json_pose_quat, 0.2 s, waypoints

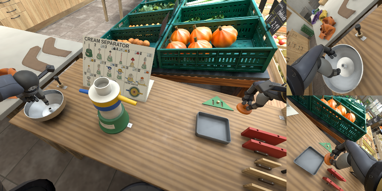R 468 -326 1008, 0 0 -100, 100 -2 0, 6, tips 15 34 124, 24 56 125, 6 53 125, -10 43 56, -22 42 51. L 449 566 881, 0 0 -100, -31 -95 0, 46, tips 15 -16 124, 23 -77 126, 6 -77 125, -9 -40 66, -21 -39 59. Base. Head 9 50. Camera 126 12 1408, 63 10 -77, 15 -99 0
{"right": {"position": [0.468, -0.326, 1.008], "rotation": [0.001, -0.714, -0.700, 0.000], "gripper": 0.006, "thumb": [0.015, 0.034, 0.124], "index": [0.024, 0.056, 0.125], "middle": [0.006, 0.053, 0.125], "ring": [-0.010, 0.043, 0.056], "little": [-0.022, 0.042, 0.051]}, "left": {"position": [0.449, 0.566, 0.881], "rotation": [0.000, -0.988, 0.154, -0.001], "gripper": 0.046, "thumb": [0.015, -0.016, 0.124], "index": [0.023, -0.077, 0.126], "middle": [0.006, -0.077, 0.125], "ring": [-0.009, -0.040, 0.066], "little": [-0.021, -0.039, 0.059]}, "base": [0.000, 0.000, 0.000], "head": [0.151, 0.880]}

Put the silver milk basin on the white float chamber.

{"right": {"position": [0.470, -0.272, 1.022], "rotation": [0.001, -0.664, -0.748, 0.000], "gripper": 0.000, "thumb": [0.016, 0.041, 0.122], "index": [0.023, 0.050, 0.123], "middle": [0.006, 0.050, 0.123], "ring": [-0.011, 0.043, 0.056]}, "left": {"position": [0.449, 0.566, 0.882], "index": [0.023, -0.076, 0.126], "middle": [0.006, -0.076, 0.125]}, "base": [0.000, 0.000, 0.001], "head": [0.153, 0.880]}
